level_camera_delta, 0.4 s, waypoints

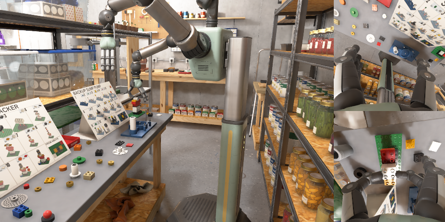R -224 378 1817, -1 100 3, 96 2 -29, 25, tips 0 -23 128, 23 77 145, 0 20 129, -23 78 145. L -291 105 1281, 0 100 1, -13 -1 99, 126, tips 0 76 145, 23 -74 147, 0 -74 147, -23 -74 147. Base. Camera 502, 0 25 97, 100 -1 0

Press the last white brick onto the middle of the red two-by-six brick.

R499500501500500500485t500503499i500500500m500494499r500501499 L498500502500500500500 B500500500
